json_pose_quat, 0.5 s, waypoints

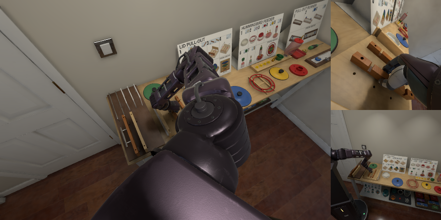R 284 -427 42, -1 -1 -100, -53 -85 1, 11, tips 13 26 104, 20 50 106, 6 50 104, -8 36 47, -19 36 43. Base. Head -56 59. Camera 88 -59 741, 29 -42 -86, -83 -56 0
{"arm": {"position": [0.284, -0.427, 0.042], "rotation": [0.004, 0.961, -0.276, -0.002], "gripper": 0.011, "thumb": [0.013, 0.026, 0.104], "index": [0.020, 0.050, 0.106], "middle": [0.006, 0.050, 0.104], "ring": [-0.008, 0.036, 0.047], "little": [-0.019, 0.036, 0.043]}, "base": [0.000, 0.000, 0.000], "head": [-0.977, 1.031]}

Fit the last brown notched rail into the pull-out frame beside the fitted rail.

{"arm": {"position": [0.284, -0.427, 0.048], "gripper": 0.000, "thumb": [0.015, 0.040, 0.100], "index": [0.019, 0.042, 0.104], "middle": [0.005, 0.045, 0.102], "little": [-0.018, 0.036, 0.043]}}
